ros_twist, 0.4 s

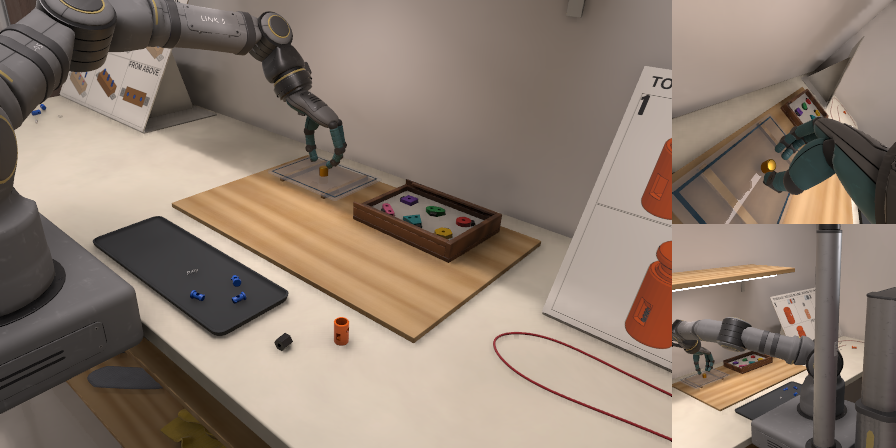R 597 42 810, 0 0 -100, 10 -99 0, 27, tips 13 19 105, 20 59 105, 5 59 105. Base. Camera -45 -607 1165, 64 61 -47, 70 -72 1

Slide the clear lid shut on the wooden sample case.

twist: {linear: {x: 0.000, y: 0.002, z: -0.031}, angular: {x: 0.00, y: 0.00, z: 0.00}}
gripper: {position: 0.027}
thumb: {thumb_x: 0.000, thumb_y: 0.000, thumb_z: 0.000}
index: {index_x: 0.000, index_y: 0.000, index_z: 0.000}
middle: {middle_x: 0.000, middle_y: 0.000, middle_z: 0.000}
cmd_vel: {linear: {x: 0.000, y: 0.000}, angular: {z: 0.000}}
